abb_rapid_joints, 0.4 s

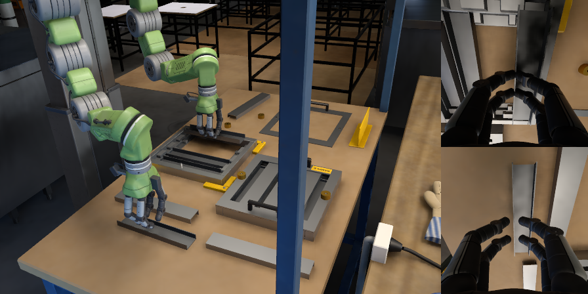R joints 28 4 27 78 126 140 8, 462 -395 61, 0 1 -100, -1 100 1, 14, tips 18 -15 147, 18 15 147, -18 15 146, -18 -14 146. L joints -24 -17 32 97 121 146 57, 379 68 56, 0 1 -100, -4 100 1, 0, tips 18 7 145, 18 -5 146, -18 -5 145, -18 6 145. Torso joints 806. Base. Camera 1030 -998 709, -44 75 -49, 88 47 -5
T_ROB_R: MoveAbsJ [27.5,3.8,27.3,78.0,126.1,140.3,7.9], vmax, fine, tool0;
T_ROB_R: g_MoveTo 14.0;
T_ROB_R: Set_thumb [18.4,-15.1,146.5];
T_ROB_R: Set_index [18.4,14.9,146.9];
T_ROB_R: Set_middle [-18.4,14.8,146.2];
T_ROB_R: Set_ring [-18.4,-14.3,146.2];
T_ROB_L: MoveAbsJ [-23.7,-17.4,32.0,97.2,121.2,146.0,57.1], vmax, fine, tool0;
T_ROB_L: g_MoveTo 0.0;
T_ROB_L: Set_thumb [18.4,6.7,145.2];
T_ROB_L: Set_index [18.4,-4.6,145.6];
T_ROB_L: Set_middle [-18.4,-5.4,145.2];
T_ROB_L: Set_ring [-18.4,6.0,145.3];
Set_torso [805.7];
Set_base [0.0,0.0,0.0];

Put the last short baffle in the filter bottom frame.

T_ROB_R: g_MoveTo 13.4;
T_ROB_R: Set_thumb [18.4,-14.4,146.6];
T_ROB_R: Set_index [18.4,15.6,146.1];
T_ROB_R: Set_middle [-18.4,14.3,146.3];
T_ROB_R: Set_ring [-18.4,-14.6,146.3];
T_ROB_L: MoveAbsJ [-24.0,-16.5,31.0,96.7,121.6,144.8,58.2], vmax, fine, tool0;
T_ROB_L: Set_thumb [18.4,-17.8,130.0];
T_ROB_L: Set_index [18.4,31.3,119.6];
T_ROB_L: Set_middle [-18.4,26.6,123.2];
T_ROB_L: Set_ring [-18.4,-27.8,121.5];
Set_base [-0.1,0.1,0.0];
